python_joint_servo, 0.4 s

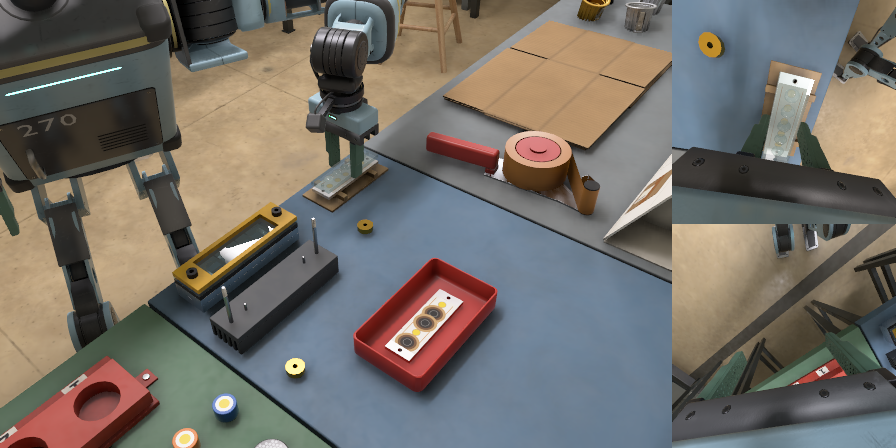R joints 140 47 -85 127 -72 96 -98, 394 -177 157, 0 0 -100, 0 100 0, 110. L joints 140 93 -106 137 -90 91 -21, 334 390 42, -1 0 -100, -91 -41 1, 39. Torso joints 298. Base. Camera 1181 37 715, -70 27 -66, 40 91 -5
right.servo_j([2.439, 0.818, -1.488, 2.216, -1.249, 1.680, -1.718])
right.gripper.move(0.110)
left.servo_j([2.452, 1.618, -1.858, 2.398, -1.574, 1.583, -0.367])
left.gripper.move(0.039)
torso.move(0.298)
base.move(0.000, 0.000, 0.000)

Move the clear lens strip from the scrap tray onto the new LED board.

left.servo_j([2.431, 1.620, -1.868, 2.402, -1.599, 1.561, -0.366])
left.gripper.move(0.034)
